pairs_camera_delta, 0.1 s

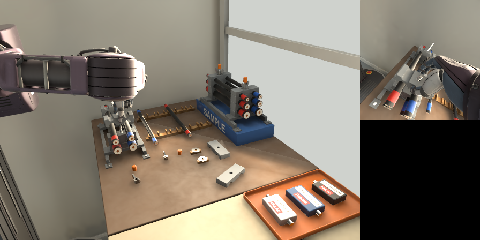R -206 -12 919, -15 91 38, -32 -41 85, 31, tips 13 17 104, 20 60 105, 6 60 105, -8 36 47, -18 35 42. Base. Camera 529, -7 -89 -44

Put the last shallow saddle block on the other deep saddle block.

position x=+1 y=+25 z=+12 rotation rx=+0.1 ry=+0.0 rz=-0.1 grip=-15 thumb thumb_x=+2 thumb_y=+18 thumb_z=-4 index index_x=-1 index_y=-9 index_z=-2 middle middle_x=+0 middle_y=-9 middle_z=-3 ring ring_x=+0 ring_y=+0 ring_z=+0 little little_x=+1 little_y=-1 little_z=+1 | base forward=+0 left=+0 turn_left=+0.0
